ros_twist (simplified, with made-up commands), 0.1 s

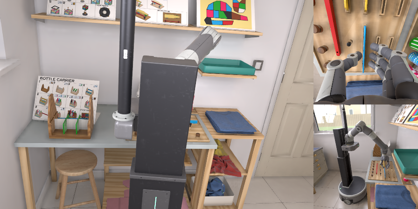R 640 -151 113, 7 2 -100, 99 12 7, 20, tips 0 -23 176, 30 20 178, 0 20 178, -30 20 178. Base. Camera -971 51 814, 92 -2 -38, 1 -100 9

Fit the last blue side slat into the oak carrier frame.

twist: {linear: {x: 0.004, y: -0.087, z: -0.096}, angular: {x: 0.05, y: -0.09, z: -0.02}}
gripper: {position: 0.020}
thumb: {thumb_x: 0.000, thumb_y: 0.000, thumb_z: 0.000}
index: {index_x: 0.000, index_y: 0.000, index_z: 0.000}
middle: {middle_x: 0.000, middle_y: 0.000, middle_z: 0.000}
ring: {ring_x: 0.000, ring_y: 0.000, ring_z: 0.000}
cmd_vel: {linear: {x: 0.000, y: 0.000}, angular: {z: 0.00}}
